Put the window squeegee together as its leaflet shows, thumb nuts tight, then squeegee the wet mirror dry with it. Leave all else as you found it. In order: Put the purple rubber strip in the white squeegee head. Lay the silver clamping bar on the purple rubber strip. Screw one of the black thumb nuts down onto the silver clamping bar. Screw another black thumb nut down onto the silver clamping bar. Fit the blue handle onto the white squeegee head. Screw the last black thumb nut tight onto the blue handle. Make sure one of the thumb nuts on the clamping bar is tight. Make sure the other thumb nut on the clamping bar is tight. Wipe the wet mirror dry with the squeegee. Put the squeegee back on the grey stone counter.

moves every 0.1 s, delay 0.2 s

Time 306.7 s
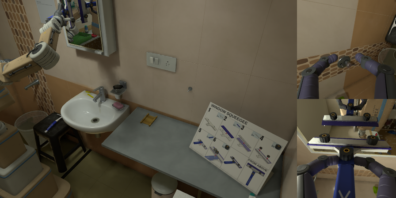C535 R372586603497494600499600506024t500480631i500520631e387598479 L250697646528553580490585448035t500526646i500474647e166664606

R464512525e491486539
R468511526e490490540
R477508523e490493534
R488505518
R498501514
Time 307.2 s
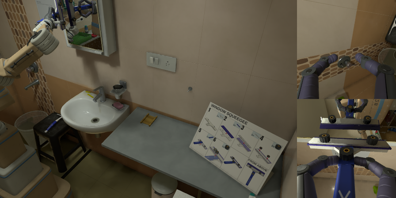C535 R352594618497494600499600506024t500480631i500520631e382589498 L250697646528553580490585448035t500526646i500474647e166664606

R504499510
hold
R503498502
hold
hold
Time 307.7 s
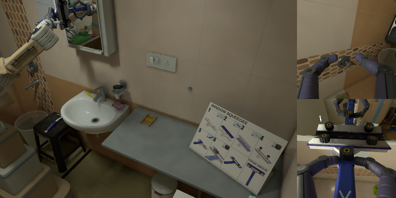C535 R349595625496494600499600506024t500480630i500520631e380589505 L249696646529553580490585448035t500526646i500474647e165665606

R504498502
R506498500
R513498496
R521498492
R532498485
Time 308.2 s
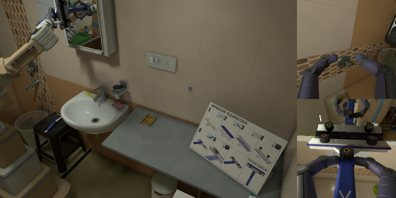C535 R350595625495494600499600506024t500480630i500520631e381589505 L250697646529553580490585448035t500526646i500474647e166665606

R540499480
R544499478
R544498478
R544498478e510521473
R544498478e509523475
